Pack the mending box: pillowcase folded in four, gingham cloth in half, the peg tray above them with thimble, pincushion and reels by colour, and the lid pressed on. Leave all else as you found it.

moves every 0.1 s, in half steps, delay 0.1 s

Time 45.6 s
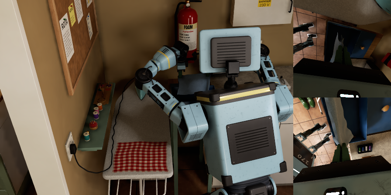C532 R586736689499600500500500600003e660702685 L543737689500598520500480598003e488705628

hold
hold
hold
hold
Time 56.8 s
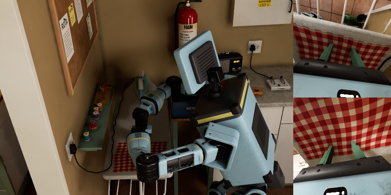C532 R481803608500600500400500504055e531739665 L479804564500600500400500504056e492735489

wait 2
R500502500 L500502500
R500504500 L501504502
R500506500 L501504502
L500504500
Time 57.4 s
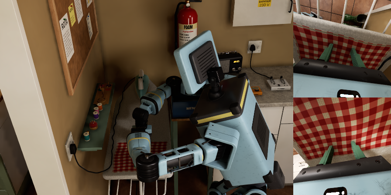C532 R481804608500600500400500504055e531739665 L479805564500600500400500504056e492735490

R500504500 L500506500
R500506500 L500506500
R500508500
L500506500
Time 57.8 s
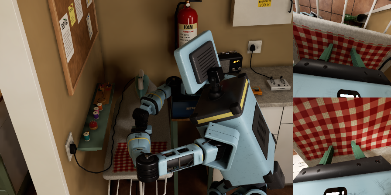C532 R481804608500600500400500504055e531739665 L479805564500600500400500504056e492735490

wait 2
R499508498500500500490 L500506500500500500490
R501508497500500500490 L501506502500500500490
R501508497500500500490 L499506503500500500490
R499508498500500500490 L498506501500500500490
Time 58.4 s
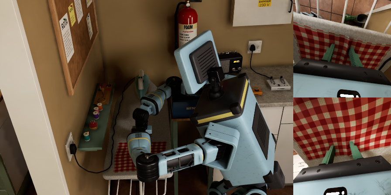C532 R481804608500600500400500504046e531739665 L479805564500600500400500504046e492735490

R499508498500500500490 L498506501500500500490
R498508501500500500490 L500506500500500500490
R498508501500500500490 L500506500500500500490
R498508501500500500490 L497506499500500500490
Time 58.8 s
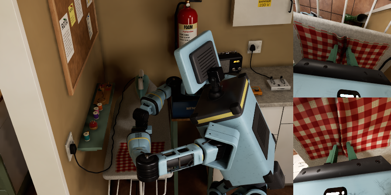C532 R481804608500600500400500504027e531739665 L479805564500600500400500504027e492735490

R498508501500500500490 L497506499500500500490
R498508501500500500491 L497506499500500500491
R498508501500500500491 L499506498500500500494
R500508500500500500495
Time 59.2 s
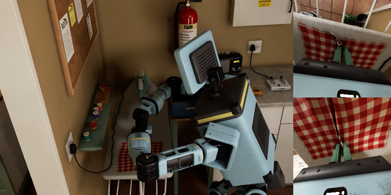C532 R481804608500600500400500504008e531739665 L479805564500600500400500504004e492735490

hold
hold
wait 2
R501504502499500498490 L500502500
R501484502 L500482500
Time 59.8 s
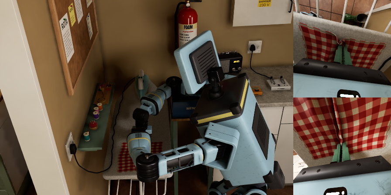C532 R481804608499600500400499504004e531739665 L479805564500600500400500504004e492735490

R501460502502502499500 L500458500
R503434503502504499500 L498434501501504502500
R508420503500506500500e504454505 L497422503501508502500
R509414507500508500500e508448510 L497414508501508502500
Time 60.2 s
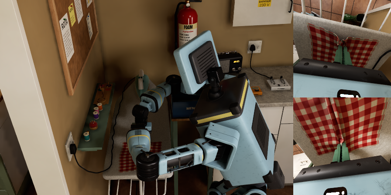C532 R481796608500600500400500505003e532736666 L479797565500600501400500505003e493732489

R511412511500510500500e512448512 L496412512501510502500
R518410518500518500500 L496410521501516502500
R529412527500524500500 L496410532502522504500e498452531
R533414534499526498500 L496412543500526506500
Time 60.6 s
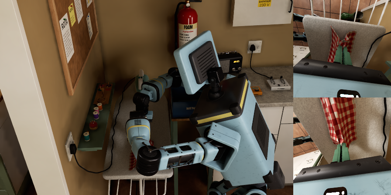C532 R484777610499600500401499514003e534724669 L478778567498600502401498514003e493724491

R538414539499528498500 L499414550502528506500
R541418541501530497500 L499420555502530506500
R542420543502530499500e538452539 L500422556503530507500
R543430545500530500500e540456540 L503430564503530507500
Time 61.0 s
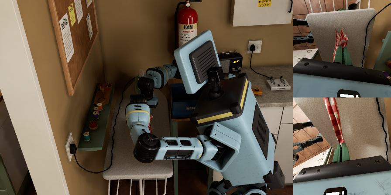C532 R492758618500600500406500534003e541715677 L478759578494600504406493534003e492715500

R544440549500530500500e542466543 L506440571502530506500
R546446554499530498500e545470546 L508444577502532506500
R547450556499530498500 L509450579505530507500
R546458553502530499500 L508460577505530507500
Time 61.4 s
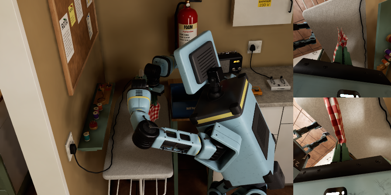C532 R502744629500600500416500555003e550706687 L479745593491599508417488554003e492708514

R541468548502530499500 L510468576503530507500
R538476545500530500500 L509478574503528507500e509482563
R537484543499528498500 L508486572504526505500
R538488540499526498500 L509488570504526505500
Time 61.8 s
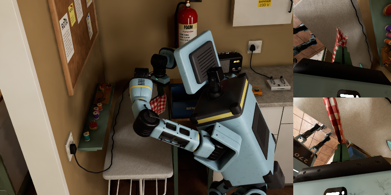C532 R511737639499600500431500572002e560703696 L481738609489599513432483571003e493704529

R535490537500526500500 L510490565502526506500
R521494524502516499500 L506496541502516504500
R508498510 L502500514
L497500499
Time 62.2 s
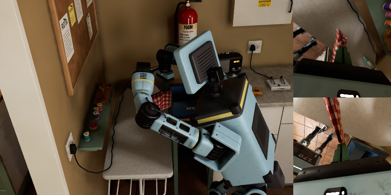C532 R518735647500600500444500583002e567703702 L483736623489598516445480581003e494704540

hold
hold
hold
R500500500
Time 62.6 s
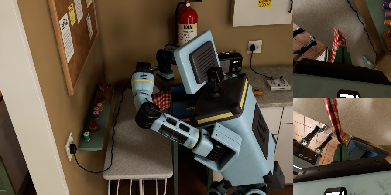C532 R518735647500600500444500583002e567703702 L482736622489598517445480581003e494704540

hold
hold
B500500498
B499498490
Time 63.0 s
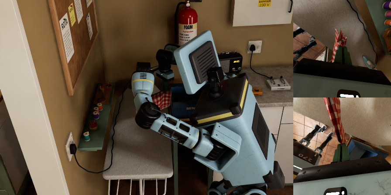C532 R518735647500600500444500583002e567703702 L482736622489598517445480581003e494704540

B498496477
B496495464
B494493452
B493491442
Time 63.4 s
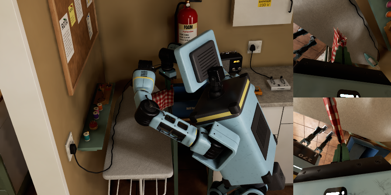C532 R524735653500600500449500586002e576703705 L486736631490598518450480584003e493704548

B493490433
B492490428
B492489425
B492489425
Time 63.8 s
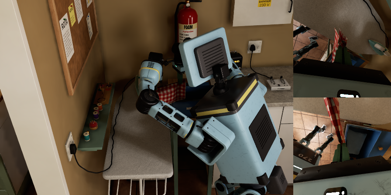C532 R544735670500600500467500594002e605703711 L503736656493598519467480592003e494704572

B492489427
B492490431
B493491438
B494493448
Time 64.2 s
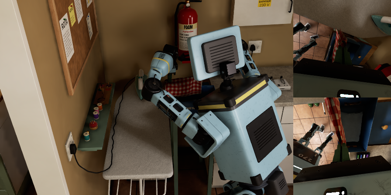C532 R571735684500600500488500599002e639703710 L528736679498598520488480597003e500704600

B495494458
B497496471
B499498485
hold
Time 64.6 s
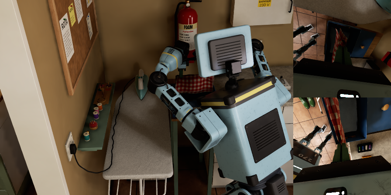C532 R588735689500600500501500600002e659703706 L545736689500598520501480598003e507704615

hold
hold
hold
hold
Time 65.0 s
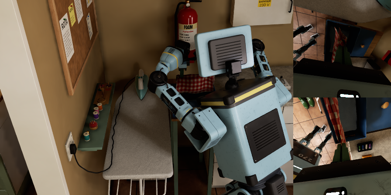C532 R588735689500600500502500600002e660703706 L545736690500598520502480598003e507704616

hold
hold
hold
hold
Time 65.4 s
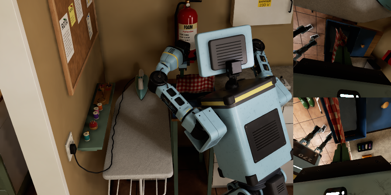C532 R588735689500600500502500600002e660703706 L545736690500598520502480598003e507704616

hold
hold
hold
hold
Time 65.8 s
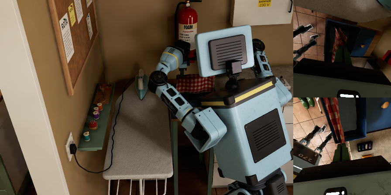C532 R588735689500600500502500600002e660703706 L545736690500598520502480598003e507704616

hold
hold
hold
R499536492497500499500 L499536492498500501500
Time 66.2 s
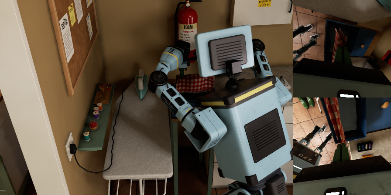C532 R588735689500600500502500600002e660703706 L545736690500598520502480598003e507704616

R498572484494500500500 L497572482494500500500
R497588482494500500500 L496590480493498499500
R499582481494500500500e504536516 L496586480494498500500
R500574480494498500500e503530512 L498576479494500500500
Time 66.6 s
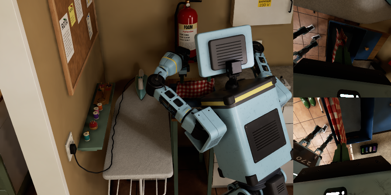C532 R588747687500600497502503600002e660709709 L545748687500598517501483598003e503709615

R500562480494500500500e502526510 L499564481494500500500
R501558482494500500500 L499560483494500500500
R500558485494500500500 L498558486496500500500
R501556493498500501500 L500556494
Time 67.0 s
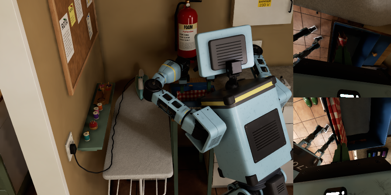C532 R588762683500600493501507600002e660715711 L545763683500599513501487599003e499716615

R502550504504500500500 L498548505
R502542521513500499500 L500542522504500500500
R500538537521500498500 L500536537511500500500
R501534543523500499500 L501534543513500499500e508514514
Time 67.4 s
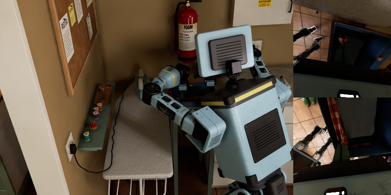C532 R588773683500600495501505600002e660720713 L545774684500599513501487599003e498721616

R501534545524500501500e504498500 L499534546511500500500
R502532547522500500500 L500534548511500500500
R501532549517500499500 L500534548511500500500
R499534550515500500500 L500534548509500501500
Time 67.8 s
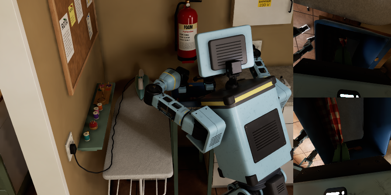C532 R588780693500599512501488599002e660721713 L545781694501598521501479598003e500725619

R501534549517500499500 L501534549509500501500
R501534549517500499500 L501534549509500501500
R501534549515500500500 L500534548509500501500
R501534549515500500500 L501532549509500501500
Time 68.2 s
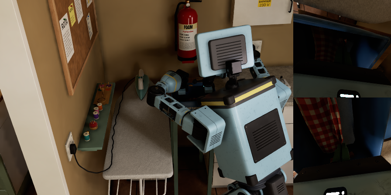C532 R588788704501597523501477597002e660724714 L545789704500596527501473596003e504731624

R501532545515500500533 L501530545509500501532
R501518528 L501520528
hold
hold
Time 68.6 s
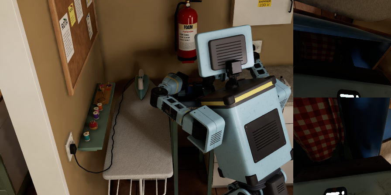C532 R588794712501595532501468595012e661728714 L545795713500595532501468595010e508735628

hold
hold
R498494501 L500494500
R498466496e501478497 L500470496
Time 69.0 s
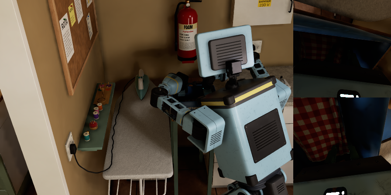C532 R588794712501595532501468595035e661728714 L545795713500595532501468595035e508735628

R499434492e505460491 L501442491e497482497
R500414485e506450489 L500424489e493464488
R500412480 L499426483e492456486
R490410482501504502500 L497416477e490450482
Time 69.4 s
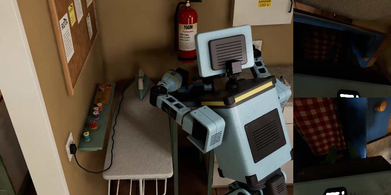C532 R588785711500595532501468595035e662721713 L545787712500595532501468595035e507731627

R485424480501510502503e493474494 L493424466e483458475
R483446485500522504500e476474490 L485432454500506504500
R487476490496532506500e482480492 L477452440497510508503
R488484496497536508500e484484494 L470460428496512510500
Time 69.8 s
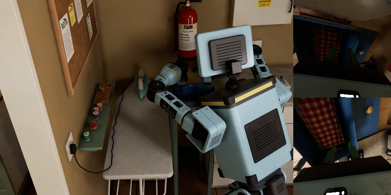C532 R586766707501595532509468594038e659713711 L543769704499595532503468595035e503721621

R488488496497536508500e485490495 L467470421495514513500
R487486495497536508500 L463474416495516513500
R484486494496536510503 L462474414495516513500
R482488494496536510500 L462476414495514513500
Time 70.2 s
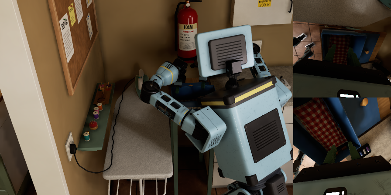C532 R583763706504596529536472589038e656710709 L537761688494595530516471594038e495715609

R483488496497536508500 L464476413496514512504
R483486496497536508500 L462476414495516513500
R484486494497534508500 L462476414495516513500
R482486494497534508500 L462476414495514513500e477486423
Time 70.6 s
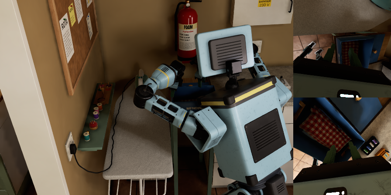C532 R579760705504597525561478576041e652709709 L529755669488595529529475593042e487713594

R482486494498536510503 L461476412495514513500
R482486494498536510500e485486491 L462476414495516513500
R482486494497536508504 L463474416495516513504
R482486494497536508500 L462474414495514513500
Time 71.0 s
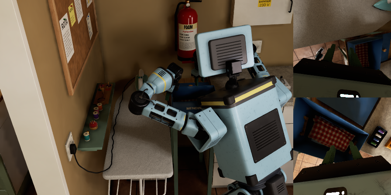C532 R576757703504598522580484557044e649707707 L521750650482594528541481589042e482711577

R481486495498534510500 L462474414495514513500
R481486495498536510500 L462476414495516515500
R482486494495536509503 L464476413495516513500
R482486494495534509500 L463474416495514513500e503516414
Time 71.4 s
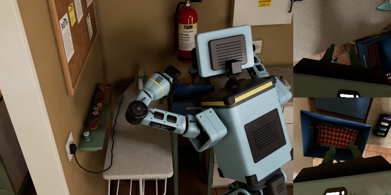C532 R572754702503598518594491534046e645706706 L513744631476593527553489584046e480714559

R482486494497534508500 L463474416495514513503
R481486495498536510500 L462474414496514512500
R483488496498534510500e490488491 L465478421496514512500
R490492498498520505500 L477486451497508508500
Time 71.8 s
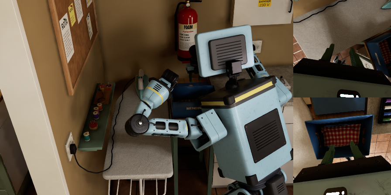C532 R568750701501599515600498508049e643705704 L505739613470591528563497578049e481720540

L493494483
R499502503
R499502503500500500500
B500500501
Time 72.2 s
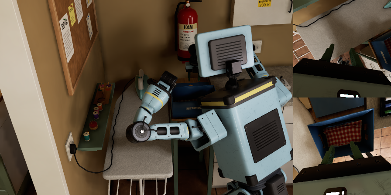C532 R566749701500599514600500499049e642703703 L502737606468591528566500575049e482723534

B502501505
B506502514
B510503524
L496502502 B513504534
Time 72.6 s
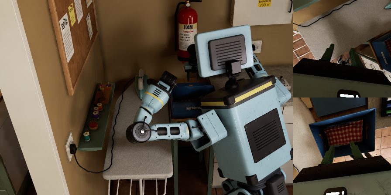C532 R564749700500599514600500501049e639703704 L501737605468591527564500577049e482723533

B517505544
B520507552
B523508559
B525509565
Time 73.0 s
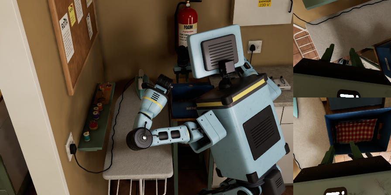C532 R544749697498599514599500513049e618703710 L494737594464591523554500584049e484723520

B527509571
B529510576
B530511579
B531511580
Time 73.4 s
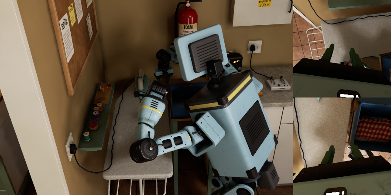C532 R511749685495599513594500534049e581703714 L484737574460591515535500594049e490723500

B531511580
B530511580
B530511579
B529511575
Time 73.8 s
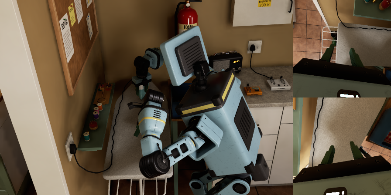C532 R478750664493599511583500555049e539703709 L478737550458591505512500599049e502723479

B527510569
B525509565
B522507558
B519506551
